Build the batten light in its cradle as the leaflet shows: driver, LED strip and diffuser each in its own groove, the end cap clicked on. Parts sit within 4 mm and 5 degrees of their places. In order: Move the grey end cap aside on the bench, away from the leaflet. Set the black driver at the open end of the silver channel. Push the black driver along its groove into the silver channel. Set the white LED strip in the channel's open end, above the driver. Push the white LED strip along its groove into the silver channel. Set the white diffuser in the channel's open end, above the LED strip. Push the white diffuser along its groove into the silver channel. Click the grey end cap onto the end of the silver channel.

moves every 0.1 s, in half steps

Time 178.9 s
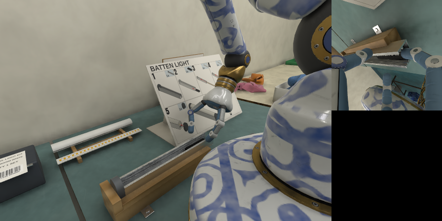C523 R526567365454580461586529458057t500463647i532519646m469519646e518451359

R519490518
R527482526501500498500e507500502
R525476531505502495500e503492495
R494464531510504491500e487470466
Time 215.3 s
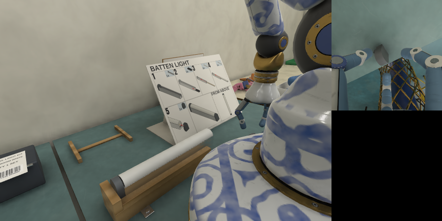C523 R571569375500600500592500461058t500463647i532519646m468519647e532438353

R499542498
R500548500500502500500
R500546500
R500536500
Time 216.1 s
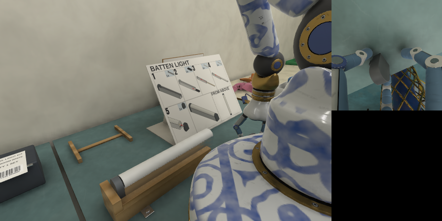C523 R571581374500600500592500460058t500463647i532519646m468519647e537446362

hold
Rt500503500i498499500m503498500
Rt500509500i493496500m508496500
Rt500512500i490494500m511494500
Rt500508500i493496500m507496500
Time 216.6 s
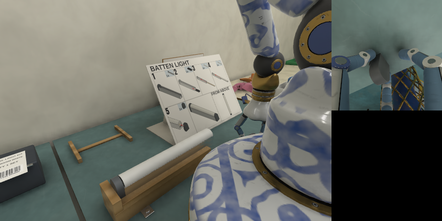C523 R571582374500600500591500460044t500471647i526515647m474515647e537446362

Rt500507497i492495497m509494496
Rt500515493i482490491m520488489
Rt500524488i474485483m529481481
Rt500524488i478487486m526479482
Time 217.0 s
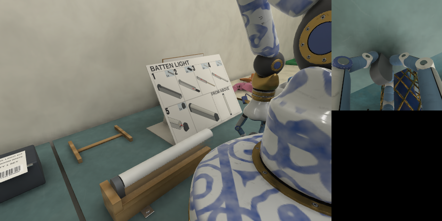C523 R571582374500600500591500460023t500475645i508505638m484518644e537446362

R500498500t500525488i488493493m521474484
R500492500t500523490i493496497m517475487
R500482500t500518493i498499500m510477492
R500468500t500517494m510476492
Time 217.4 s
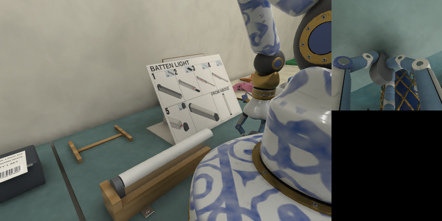C523 R571580374500600500591500460021t500475646i506504638m484518645e536445361

R499458498t500516494i499500500m509476492
R499460498t500516494i500500501m509477492
R500470500t500515494i502501501m509478492
R500484500i501500501m509480492
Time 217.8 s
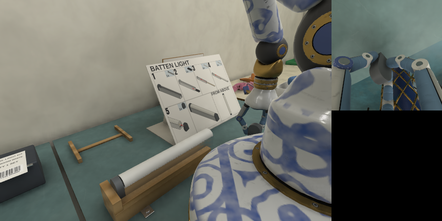C523 R571572374500600500591500460023t500474647i507504639m480515646e533440355

Rt500514495i502501501m508481493
Rt500513495i502501501m508482493
Ri502501501m509483493
R498500501
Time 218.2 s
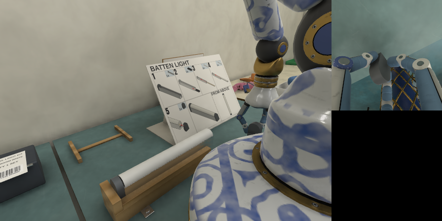C523 R571572374500600500591500460026t500473647i509505640m477514647e533439355

R488500503t500515494m512483492
R475502507498498501500t500516493i499499499m513482492
R451502511499500502500
R429504514497500503500t500515494i498499499m514481491
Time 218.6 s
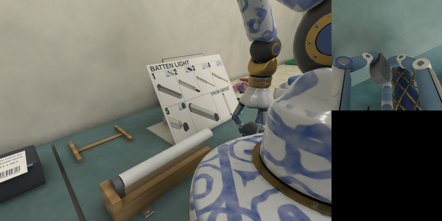C523 R566572375500600499592500460025t500474646i509505640m477514647e529440354

R413504517497502503500t500516494i497499499m515480490
R409506518499502502500t500517493i497498498m516480489
R421504513499502504500i498499499
R439502506t500516494m515481490
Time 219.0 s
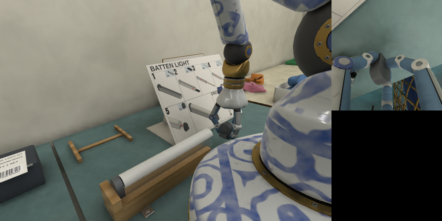C523 R548573379498600498591501459023t500474646i506503639m477514647e518441350

R460502496t500515494i501501501e474502486
R475500492i502501501m514481491
R485500491m513482491
Ri502501501
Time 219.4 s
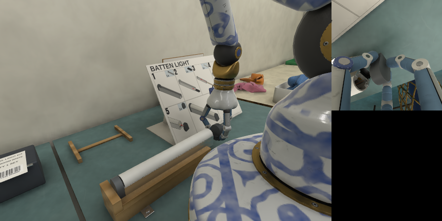C523 R542573378497600498591502459024t500474646i507504639m477514647e514441348

R498500499
Ri499500500m514481491
hold
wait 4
R498498499t500514494i502500500m513482491
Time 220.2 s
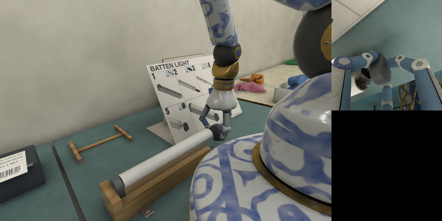C523 R541573377497600498591502459024t500474646i506504639m477514647e514441347

R495498495
R492498492498500501500
R490498492t500516494i499500500m514481491
R490498494t500518492i497499498m516479489
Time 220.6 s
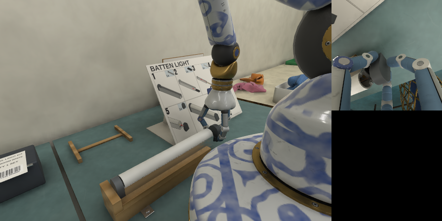C523 R539573376497600497591502459025t500474646i508504639m477514647e514441346

R492500494500498500500
R492500494t500517493i498499499
R492500494
R492498494498500501500
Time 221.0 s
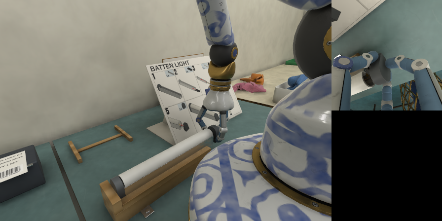C523 R538573375497600497591502459023t500474646i505503638m477514647e513440345

R492498494
R492500494
R492500494
Rt500516494i501501501m515480490
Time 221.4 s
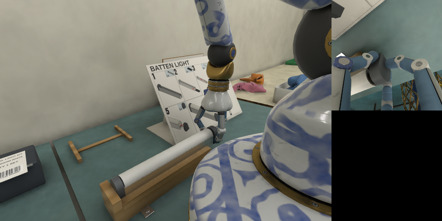C523 R536573374497600496591501459023t500474646i505503638m477514647e512440344

hold
hold
R497500497t500523489i494496496m522476484
R495500495t500526486i490494492m526474480
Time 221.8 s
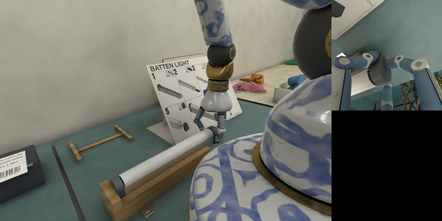C523 R536573373497600496591501459021t500475646i504502637m478514647e512440344

R492498494t500526486
R492498494i493497495m526472479
R492498494t500524488
R492498492
